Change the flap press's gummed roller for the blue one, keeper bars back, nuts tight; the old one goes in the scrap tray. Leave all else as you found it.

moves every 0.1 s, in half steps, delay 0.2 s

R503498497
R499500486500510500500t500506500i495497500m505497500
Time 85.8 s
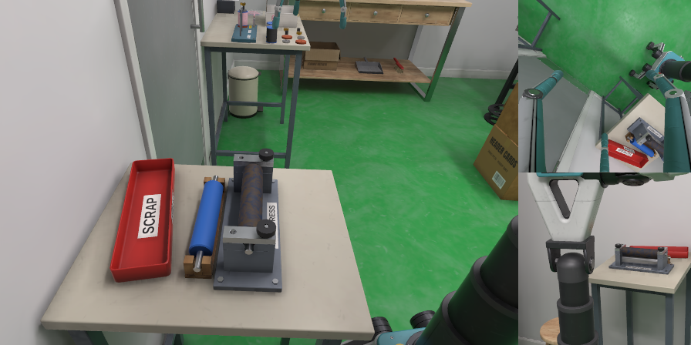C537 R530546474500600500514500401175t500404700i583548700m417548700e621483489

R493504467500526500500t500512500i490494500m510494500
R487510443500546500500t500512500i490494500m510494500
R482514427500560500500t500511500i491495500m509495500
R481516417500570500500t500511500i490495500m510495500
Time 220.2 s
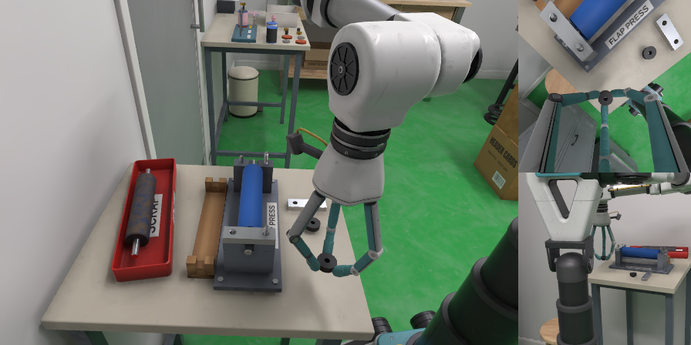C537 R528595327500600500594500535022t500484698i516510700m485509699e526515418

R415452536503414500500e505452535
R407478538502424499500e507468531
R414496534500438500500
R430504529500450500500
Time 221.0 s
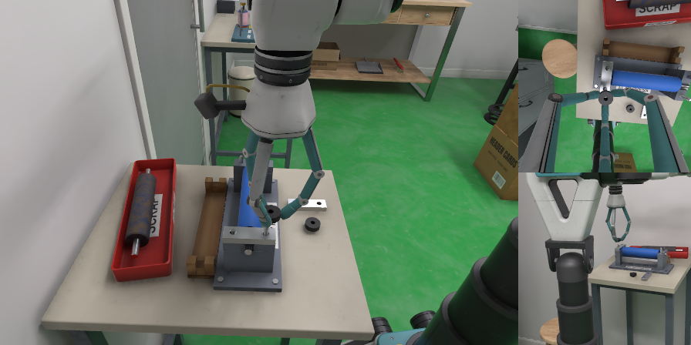C537 R506583336500600500540500592022t500484698i517510700m486509699e526500425

hold
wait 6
R503500497
R503502495
R503506495t500517494i471485487
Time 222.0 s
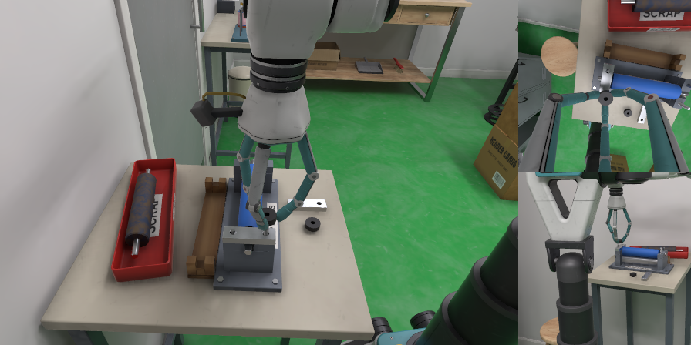C537 R506584336500600500536500593022t500484698i517510700m486509699e526501424

R503510495
R503512497
R503512497
R502512499
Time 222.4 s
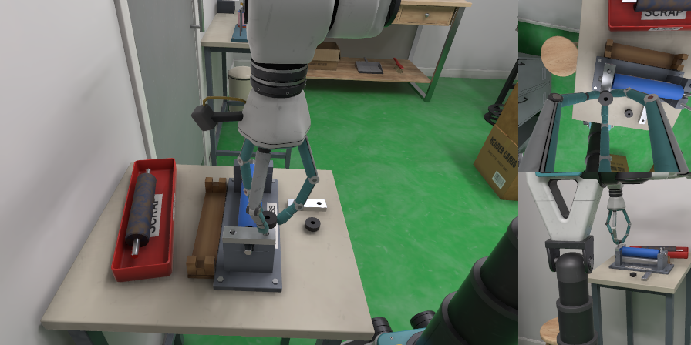C537 R506586336500600500536500593022t500484698i516510700m485509699e526502424

R502512499
R502510499
hold
hold
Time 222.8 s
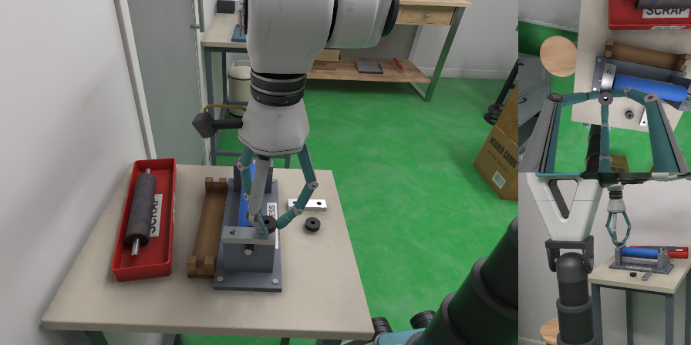C537 R506588336500600500536500593022t500484698i516510700m485509699e526503424

hold
Rm526488489
hold
R503498500498508501500
R501498502497522500500
R501498502497554500500
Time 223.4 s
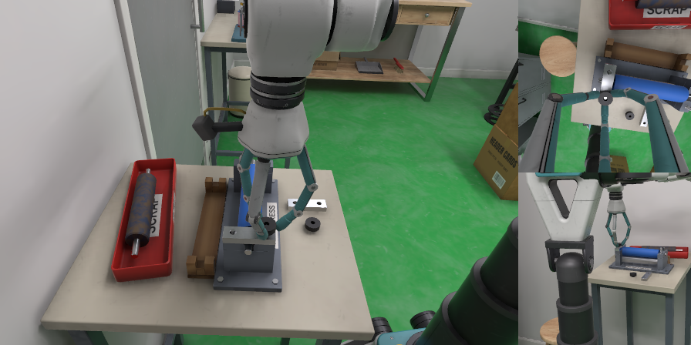C537 R506588335500600501536500593022t500484698i516510699m485509699e526503424

R501498502499592498500
R501498502500622500500e503510503
R503498500502640499500
R503498500502646499500
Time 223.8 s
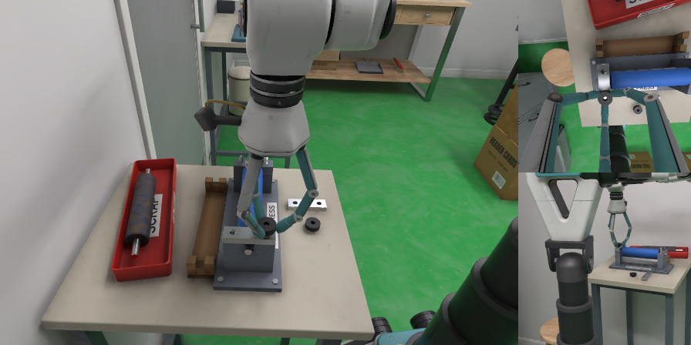C537 R506588336500600499564501577022t500483699i516509699m485509699e527505425

R503498500500648500500
R503498500500648500500e504516505
R504498502500648500500
R504498502500648500500
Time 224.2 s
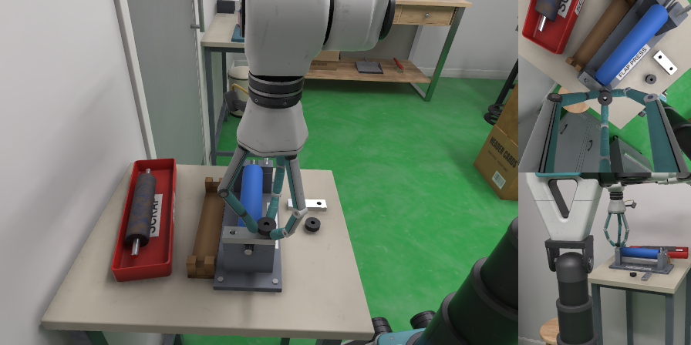C537 R505589336500600500600500507022t500483699i516509699m485509699e527507425

R506498501502648499500
R506498501500646500500e503516500
R504498499500646500500
R506498498500648500500
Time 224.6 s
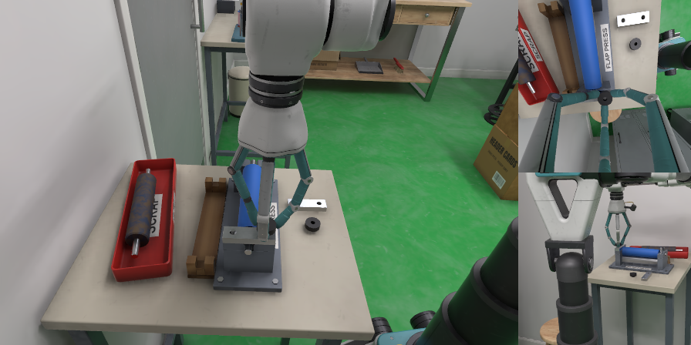C537 R505589336500600500573500431022t500483699i516509699m485509699e528510425

R506498498499648498500
R506498498499648498500
R506498498499648498500e505518503
R506498498502648499500
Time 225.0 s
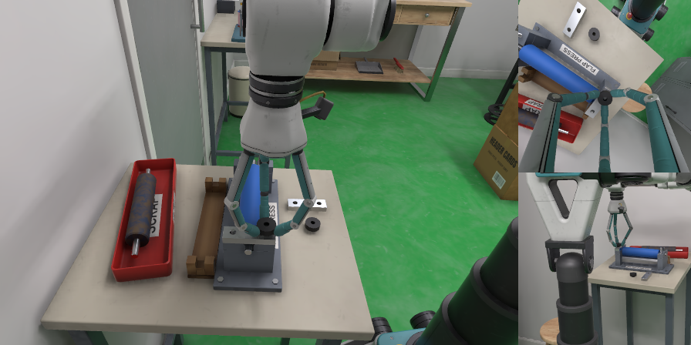C537 R505589336500600500499500400022t500483699i516509699m485509699e528513425

R505498496502648499500
R505498496500648500500t501517495m527488489
R505498496500648500500
R505496496500646500500e506522501
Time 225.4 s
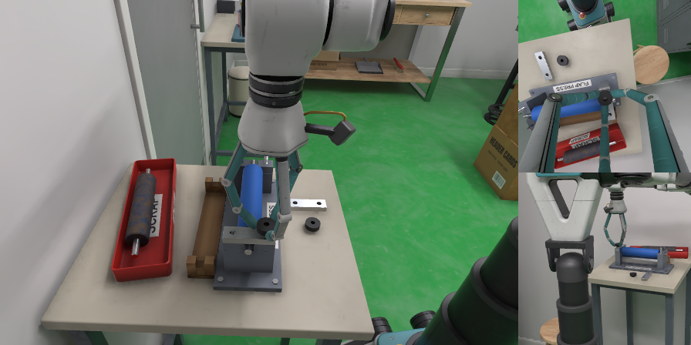C537 R505589336500600500425500433022t500483698i516510699m485509699e529516425

R502498496500646500500
R502496496500646500500
R502498496500646500500
R502496496500648500500e508524501
